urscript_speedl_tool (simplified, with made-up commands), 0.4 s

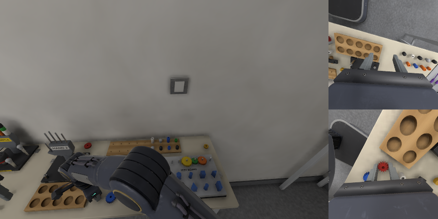R -291 640 240, 0 100 -1, -69 0 72, 30. L -559 507 176, 0 100 0, -97 0 -25, 57. Base. Camera 658, 0 60 80, 100 0 0

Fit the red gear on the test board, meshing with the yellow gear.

right: speedl(in_tool([-0.025, -0.012, -0.145, 0.01, -0.01, 0.03]), a=5)
right: rq_move(253)
left: speedl(in_tool([0.000, 0.000, 0.000, 0.00, 0.00, 0.00]), a=5)
left: rq_move(123)
set_base([0.000, 0.000, 0.000])
